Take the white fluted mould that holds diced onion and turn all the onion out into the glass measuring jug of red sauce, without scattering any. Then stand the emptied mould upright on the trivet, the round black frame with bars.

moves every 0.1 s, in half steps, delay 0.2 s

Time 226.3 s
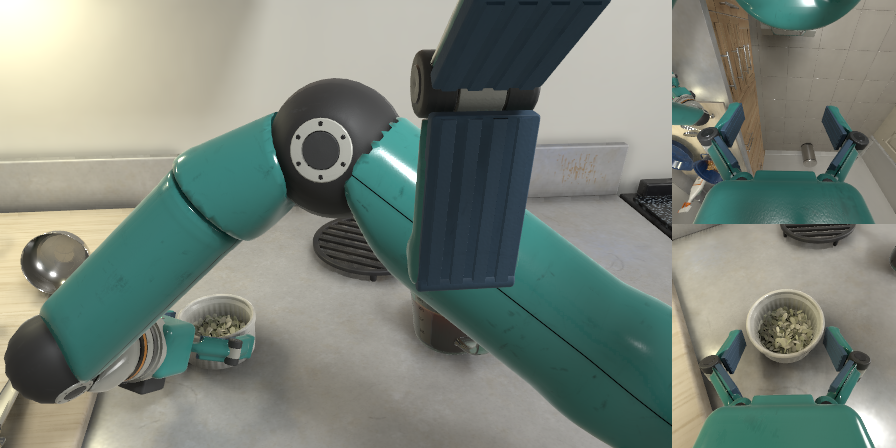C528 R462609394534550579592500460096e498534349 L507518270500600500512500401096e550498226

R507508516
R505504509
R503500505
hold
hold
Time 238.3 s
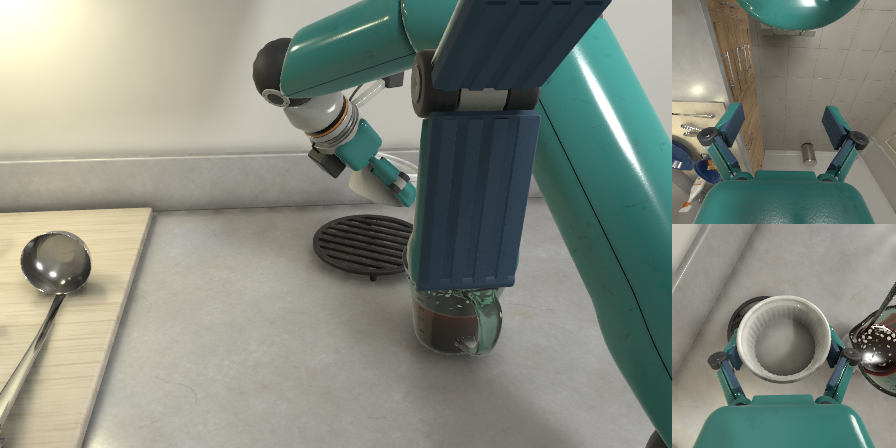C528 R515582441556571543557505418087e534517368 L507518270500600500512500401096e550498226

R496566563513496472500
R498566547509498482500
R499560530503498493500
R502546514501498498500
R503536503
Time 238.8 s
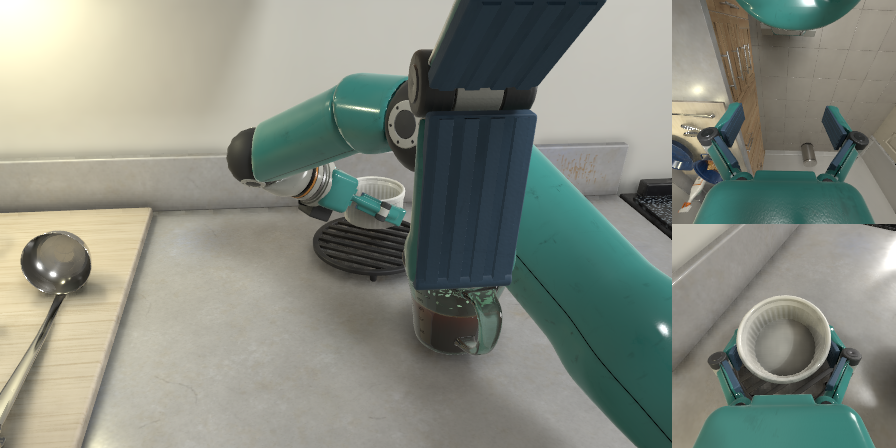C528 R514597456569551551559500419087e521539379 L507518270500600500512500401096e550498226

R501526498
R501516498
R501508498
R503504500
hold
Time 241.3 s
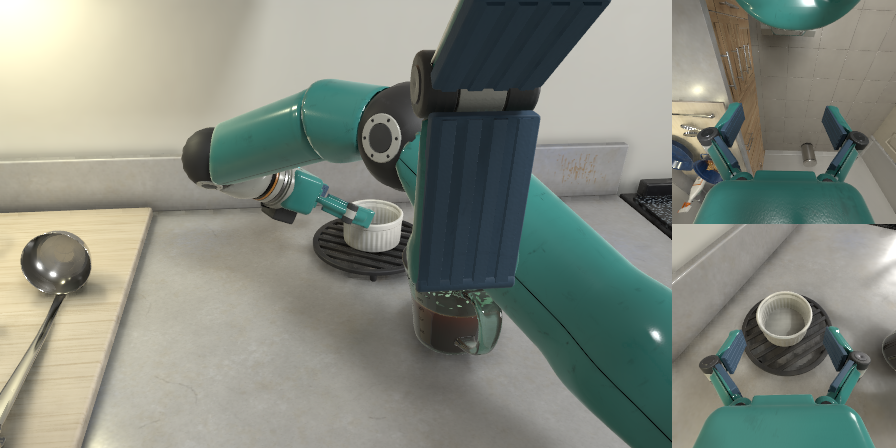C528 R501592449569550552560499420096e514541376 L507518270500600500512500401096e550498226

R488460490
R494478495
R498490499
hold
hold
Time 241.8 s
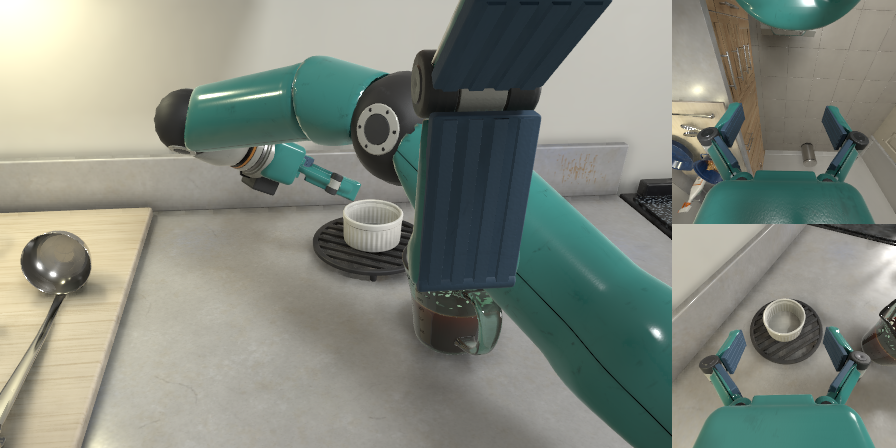C528 R497581445569551551560499420096e513538372 L507518270500600500512500401096e550498226

hold
hold
hold
hold
hold
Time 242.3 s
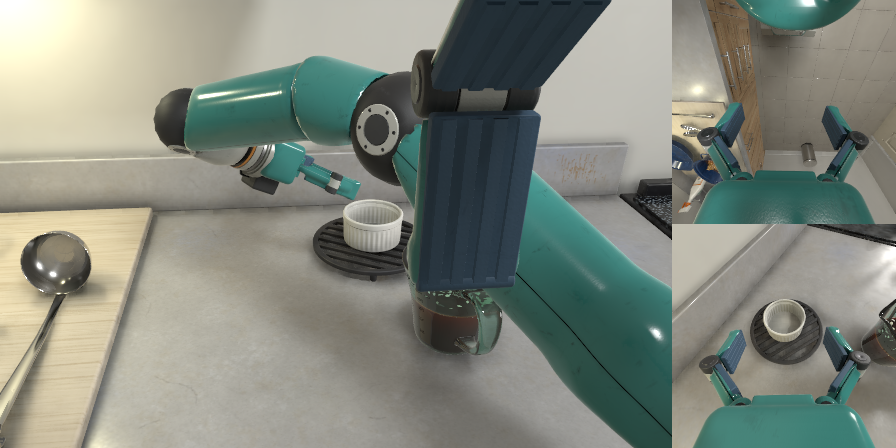C528 R497581445569550551560499420096e513538372 L507518270500600500512500401096e550498226

hold
hold
hold
hold
hold
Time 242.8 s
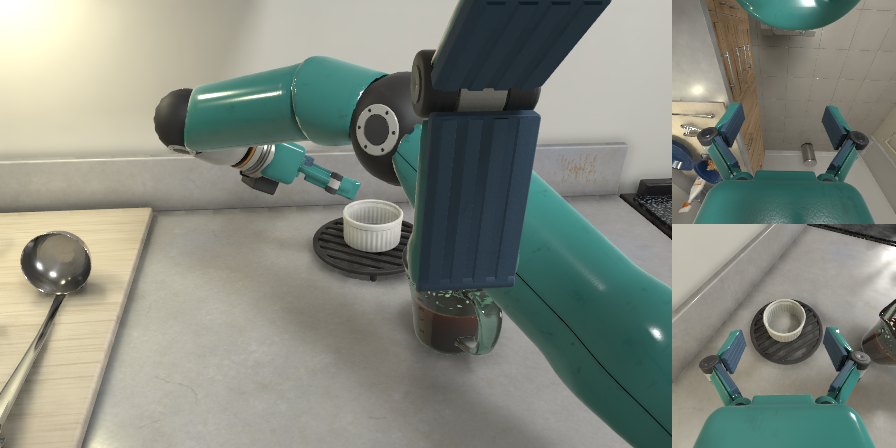C528 R497581445569550551560499420096e513538372 L507518270500600500512500401096e550498226

hold
hold
hold
hold
hold
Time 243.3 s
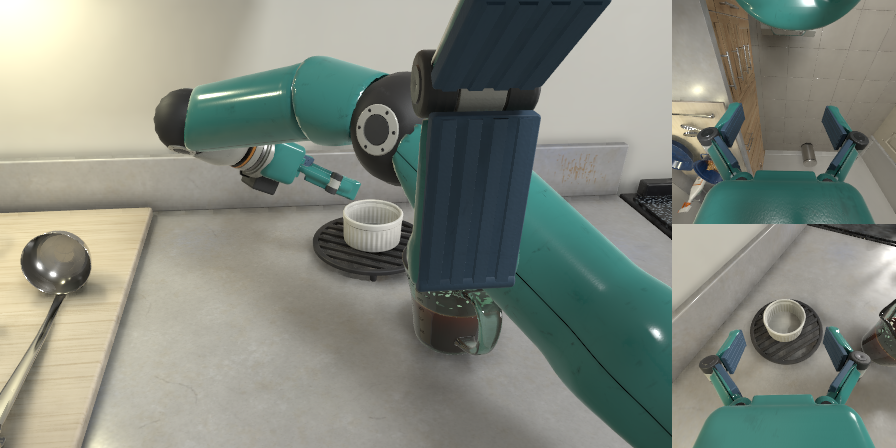C528 R497581445569550551560499420096e513538372 L507518270500600500512500401096e550498226

hold
hold
hold
hold
hold
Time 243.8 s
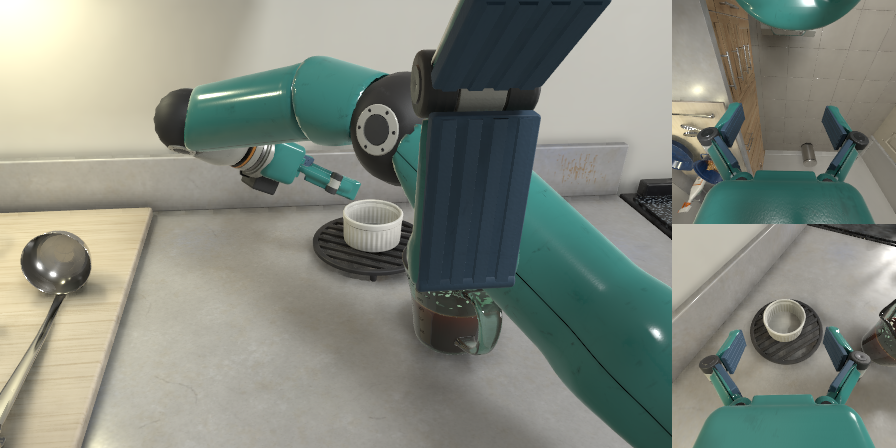C528 R497581445569550551560499420096e513538372 L507518270500600500512500401096e550498226

done
